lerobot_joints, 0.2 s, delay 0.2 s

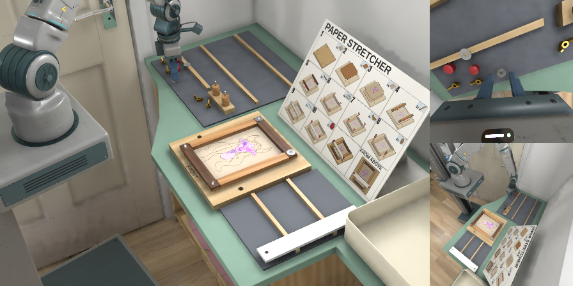R joints -23 47 -5 107 8 26 36, 523 160 37, 0 0 -100, -40 -92 0, 32. Torso joints 577. Base. Camera -226 -1227 1065, 41 65 -64, 81 -58 -7
{"j1.pos": -22.7, "j2.pos": 47.1, "j3.pos": -4.7, "j4.pos": 107.2, "j5.pos": 7.8, "j6.pos": 26.0, "j7.pos": 36.1, "grip.pos": 29, "t1.pos": 577.2, "forward.pos": 0.0, "left.pos": 0.0, "turn_left.pos": 0.0}

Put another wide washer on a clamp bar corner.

{"j1.pos": -22.4, "j2.pos": 49.6, "j3.pos": -4.3, "j4.pos": 106.4, "j5.pos": 8.0, "j6.pos": 24.2, "j7.pos": 35.8, "grip.pos": 29, "t1.pos": 577.2, "forward.pos": 0.0, "left.pos": 0.0, "turn_left.pos": 0.0}
